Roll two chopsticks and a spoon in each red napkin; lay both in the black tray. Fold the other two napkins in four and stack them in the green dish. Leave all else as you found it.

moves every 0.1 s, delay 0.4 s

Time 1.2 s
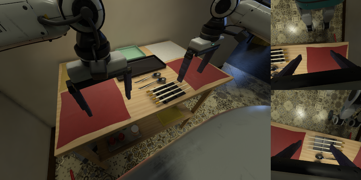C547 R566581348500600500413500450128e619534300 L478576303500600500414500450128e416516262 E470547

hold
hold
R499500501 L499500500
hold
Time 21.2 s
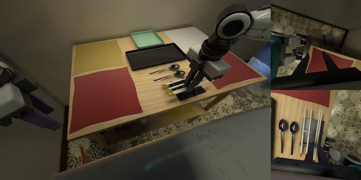C554 R556594319501600500535500406015e624523288 L436580279500600500426500567055e374536243 E483554

R473500500 L494503498500482500500
R473500499500501500500 L494503499500482500497
R473500499 L494503499500481500500
R474500499e477489516 L494503499500481500500e496487488
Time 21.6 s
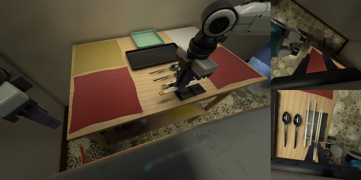C554 R545594319500600500534500406015e616518296 L433581278500600500410500544055e373536239 E483554

R474500499e476489515 L494503499500481500500
R474499500e476491514 L494502498500482500500
R473500499500501501500e475494513 L494503498500482500500
R473500499 L494503499500481500500
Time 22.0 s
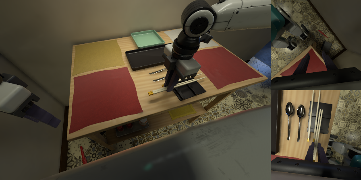C554 R533594319501600500533500406015e606514304 L431583278500600500401500517052e371534236 E483554

R473500499 L494502499500481500500
R473500499 L494502499500482500497
R474500499500501500500 L495503499500482500497
R474500500 L495503500500481500497
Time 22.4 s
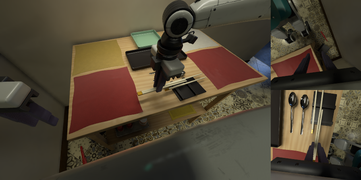C554 R522594318500600500532500405015e595510310 L428584277500600500401500489052e370533232 E483554

R473500499e474495507 L495502500501481500500
R473500499e474495506 L496502500501482500500
R473499499500501500500e474498506 L496502499500482500500
R474500499e475499505 L496502500500481500500
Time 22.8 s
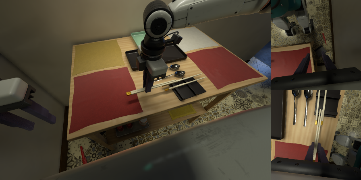C554 R512594318501600500532500405015e586509314 L426585277500600500406500465052e370533230 E483554

R474500499e475500504 L495502500500481500500
R473500499e475500503 L495502499500482500500
R473500499500501501500e475500502 L496502500500482500500
R474501499 L496502500500482500500
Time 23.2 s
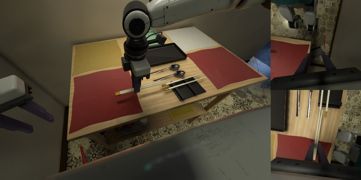C554 R498594317501600500531499405015e571508317 L424586277500600501422500437049e369533228 E483554

R474502499 L496502500500481500500
R474503498 L495502500500481500500
R474503498 L495502500500482500500
R474503498 L496502500500482500500
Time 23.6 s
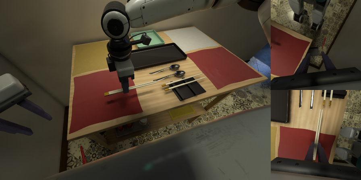C554 R488594317501600500530499405015e562508318 L422587277500600500440500420049e369534226 E483554

R473503497e474501496 L496502500500481500500
R473503497 L496502500500481500500
R474503498 L496502499500482500500
R475504498 L496502499500482500500
